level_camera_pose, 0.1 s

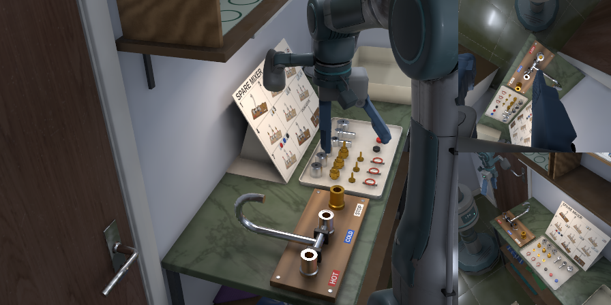R 149 554 853, 0 100 0, -100 0 9, 90. Base. Camera 924, -4 55 84, 100 8 0
R537639463500600500400500509090 B500500500

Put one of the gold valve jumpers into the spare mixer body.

B520444534
